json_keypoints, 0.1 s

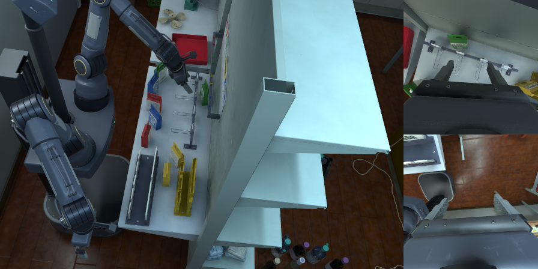R 226 -548 223, 0 0 -100, 0 -100 0, 110. L 492 180 196, 48 10 -87, 21 -98 0, 80. Base. Camera 459 -895 1436, 7 55 -83, 99 7 13
{"right": {"points": [225.9, -547.8, 342.8, 225.6, -482.9, 222.7, 225.6, -612.9, 222.9]}, "left": {"points": [434.9, 167.5, 301.0, 502.5, 130.9, 196.1, 481.4, 228.7, 196.1]}, "base": [0.0, 0.0, 0.000]}

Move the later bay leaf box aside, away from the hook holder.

{"right": {"points": [226.0, -547.6, 342.8, 225.6, -482.9, 222.6, 225.6, -612.9, 223.0]}, "left": {"points": [447.7, 202.0, 271.0, 532.0, 172.2, 176.6, 506.7, 268.9, 176.4]}, "base": [0.0, 0.2, 0.000]}
